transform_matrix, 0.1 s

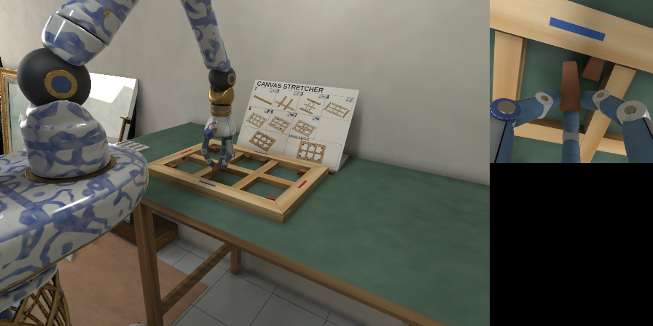R 439 -85 65, -2 2 -100, 24 97 1, 17, tips 0 -20 148, 15 10 148, -10 5 148. Base. Camera -218 -581 404, 79 49 -38, 54 -84 3
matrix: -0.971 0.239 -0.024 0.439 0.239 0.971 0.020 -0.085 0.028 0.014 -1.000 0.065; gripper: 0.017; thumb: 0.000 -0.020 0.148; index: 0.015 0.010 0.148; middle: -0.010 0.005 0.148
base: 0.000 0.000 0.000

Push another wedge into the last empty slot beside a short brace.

matrix: -0.949 0.315 -0.013 0.446 0.314 0.949 0.019 -0.113 0.018 0.014 -1.000 0.050; gripper: 0.002; thumb: 0.000 -0.018 0.147; index: 0.012 0.008 0.146; middle: -0.009 0.004 0.147
